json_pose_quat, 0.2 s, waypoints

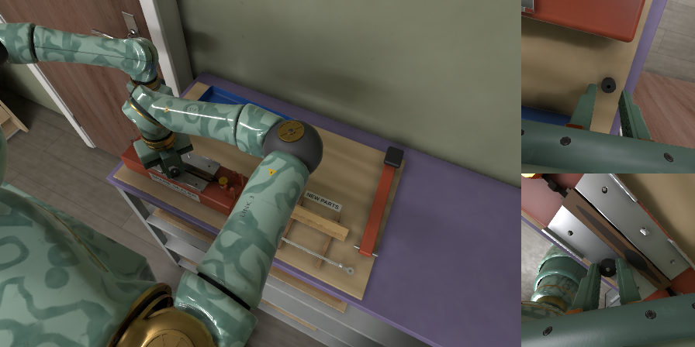R 379 41 93, 0 -1 -100, 82 -57 0, 21. L 525 198 57, -1 0 -100, 1 100 0, 30. Base. Camera 101 -322 739, 48 23 -85, 44 -90 1
{"right": {"position": [0.379, 0.041, 0.093], "rotation": [0.003, 0.885, 0.466, -0.003], "gripper": 0.021}, "left": {"position": [0.525, 0.198, 0.057], "rotation": [0.003, -0.003, -1.000, 0.000], "gripper": 0.030}, "base": [0.000, 0.000, 0.000]}

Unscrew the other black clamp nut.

{"right": {"position": [0.381, 0.042, 0.094], "rotation": [0.003, 0.737, 0.676, -0.002], "gripper": 0.000}, "left": {"position": [0.526, 0.198, 0.057]}}
